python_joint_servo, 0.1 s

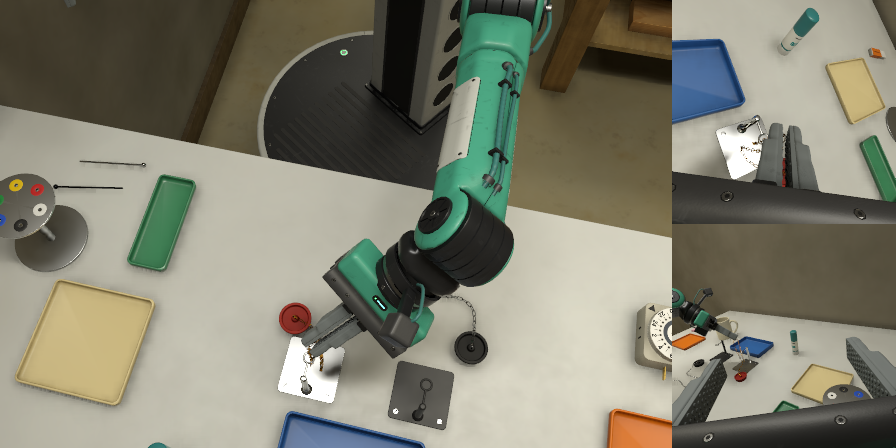R joints 9 6 -12 103 81 -59 113, 574 -11 1089, 36 93 -7, 93 -36 5, 110. L joints 2 6 34 100 42 -75 157, 550 453 926, 70 -25 -67, 3 -93 37, 4. Torso joints 828. Camera 654 618 1652, -27 -32 -91, -74 67 -2
right.servo_j([0.159, 0.107, -0.212, 1.789, 1.405, -1.029, 1.979])
right.gripper.move(0.110)
left.servo_j([0.035, 0.100, 0.601, 1.743, 0.733, -1.302, 2.732])
left.gripper.move(0.004)
torso.move(0.828)

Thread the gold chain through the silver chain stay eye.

left.servo_j([0.031, 0.092, 0.602, 1.702, 0.737, -1.267, 2.698])
left.gripper.move(0.006)
